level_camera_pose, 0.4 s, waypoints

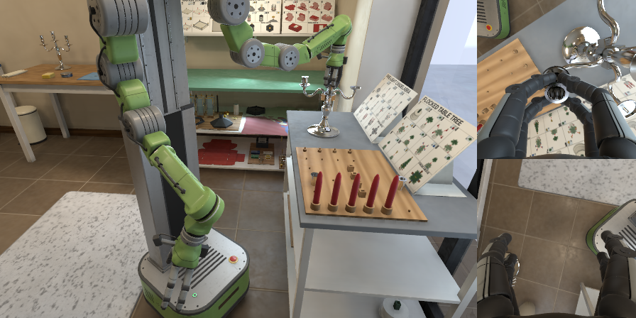R -180 667 512, -38 92 -13, -14 8 99, 126, tips 18 -74 147, 18 74 147, -18 74 147, -18 -74 147. L 435 364 1344, 0 100 4, 58 -3 81, 1, tips 19 9 145, 18 -8 146, -18 -11 145, -18 11 146. Base. Camera 1379, 0 49 87, 100 1 0
R455667378462592487486508599126t500500500i500500500m500500500r500500500 L609591586500600504558497581001t500500500i500500500m500500500r500500500 B500500500

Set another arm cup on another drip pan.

L609591586499600505598500522002t500502500i500499500m500499500r500501500
